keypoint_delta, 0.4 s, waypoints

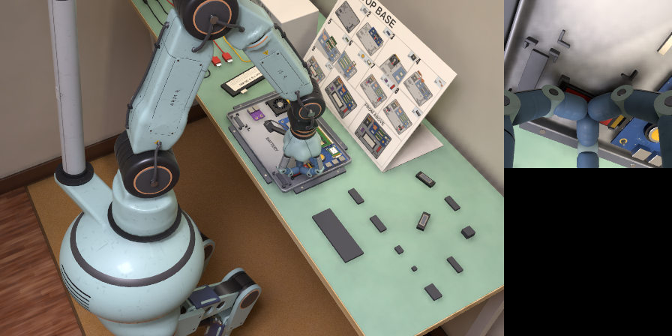R 117 1191 952, 1 100 0, 88 -1 48, 2, tips 0 -9 130, 7 5 130, -7 4 130. Base. Camera 1199, 0 78 63, 100 0 0

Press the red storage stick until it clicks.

R500513500504500502496500498t500510493i485491488m515492488 B501500501
